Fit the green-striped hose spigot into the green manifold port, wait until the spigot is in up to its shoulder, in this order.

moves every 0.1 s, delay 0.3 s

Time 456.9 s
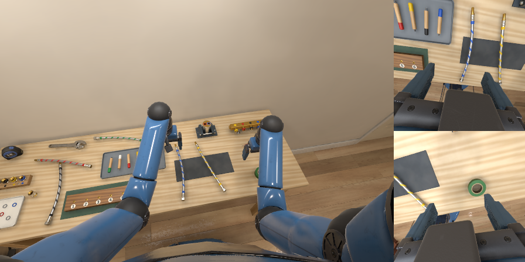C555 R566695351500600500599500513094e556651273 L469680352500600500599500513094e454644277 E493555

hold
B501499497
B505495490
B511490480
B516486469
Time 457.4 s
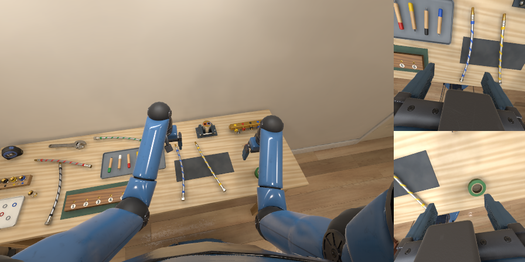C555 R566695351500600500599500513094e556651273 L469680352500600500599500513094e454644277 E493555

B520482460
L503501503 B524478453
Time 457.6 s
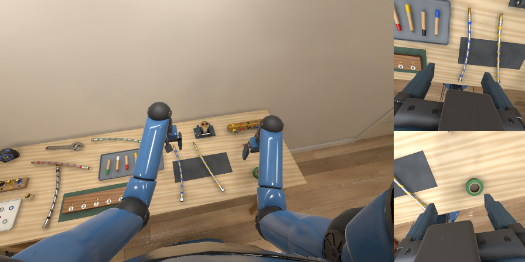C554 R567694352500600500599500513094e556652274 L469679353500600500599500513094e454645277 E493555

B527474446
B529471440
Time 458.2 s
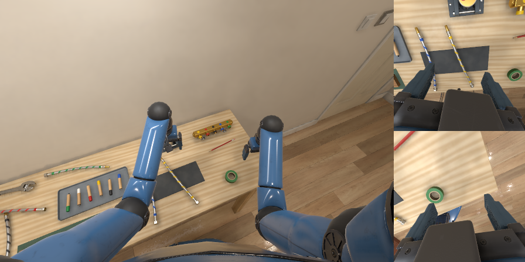C555 R567695351500600500599500513094e554651272 L469680352500600500599500513094e452644274 E493555

B529471440
B527474445
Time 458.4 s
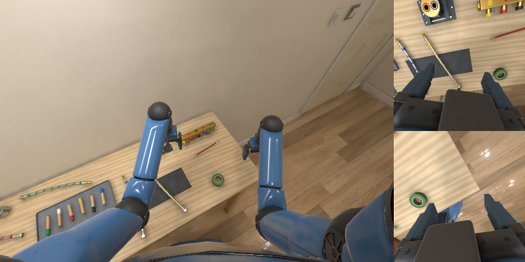C555 R566695351500600500599500513094e553651273 L469680352500600500599500513094e451644274 E493555

B524478452
B520482460
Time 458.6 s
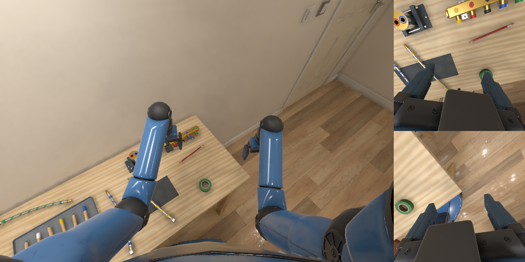C555 R566695351500600500599500513094e553651272 L469680352500600500599500513094e452644274 E493555

B515485468
B511490478
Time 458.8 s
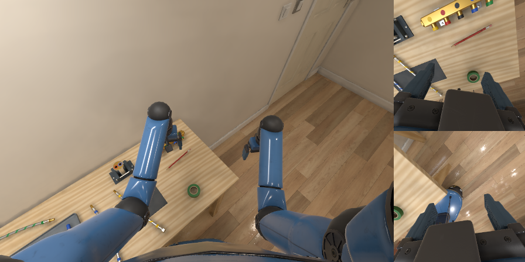C555 R566695351500600500599500513094e553651272 L469680352500600500599500513094e451644274 E493555

B506495488
hold
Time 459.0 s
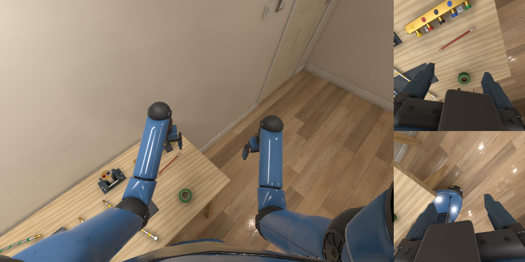C555 R566695351500600500599500513094e555651272 L469680352500600500599500513094e453644276 E493555

R498498498
hold
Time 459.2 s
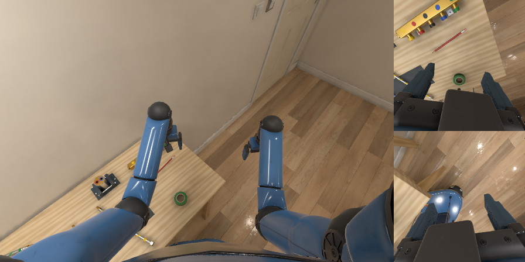C555 R566695351500600500599500513094e555651273 L469680352500600500599500513094e453644276 E493555

hold
hold
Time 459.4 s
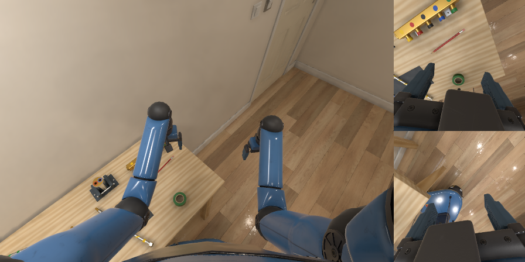C555 R566695351500600500599500513094e555651273 L469680352500600500599500513094e453644277 E493555

hold
E508501
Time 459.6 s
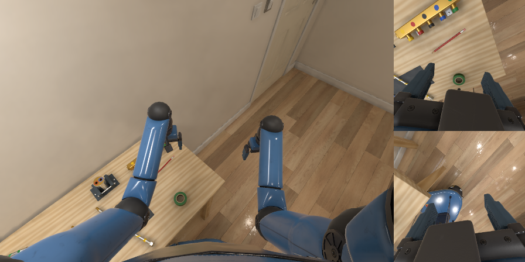C555 R567694351500600500599500513094e556651274 L469680352500600500599500513094e454644278 E493555

E530503
E563507
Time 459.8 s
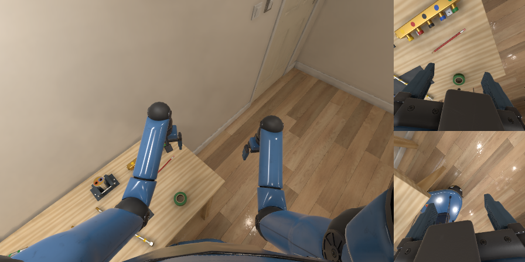C555 R566695351500600500599500513094e556651273 L469680352500600500599500513094e454644277 E493555

E595510
E618513
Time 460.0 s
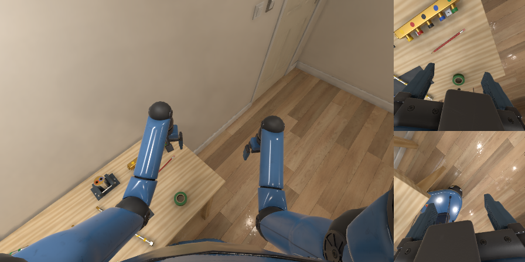C555 R568695350500600500599500511094e556651272 L471680353500600500599500511094e454644278 E494555

E626514
E619513
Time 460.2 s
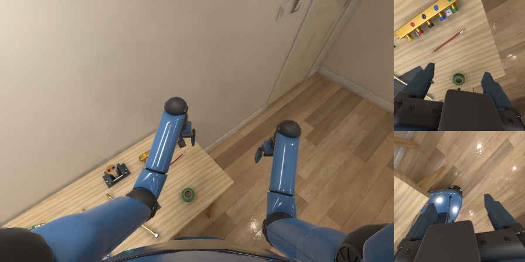C556 R585694339500600500600500496094e562651264 L489679356500600500600500496094e462644285 E502556

E597510
E562507
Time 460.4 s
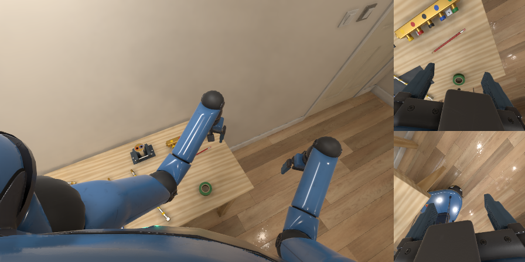C557 R610694314500600500596500470094e569651247 L522679355500600500596500470094e478644293 E518557

hold
hold
